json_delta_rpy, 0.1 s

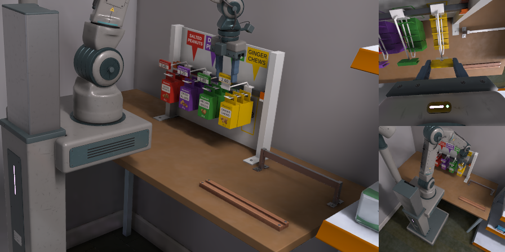R 437 -160 291, 8 0 -100, 0 -100 0, 54. Base. Camera -724 -1176 707, 66 66 -36, 73 -68 8

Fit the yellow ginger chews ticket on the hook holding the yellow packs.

{"arm": {"position": {"x": 0.4, "y": -0.4, "z": -4.4}, "grip": 0.47}}
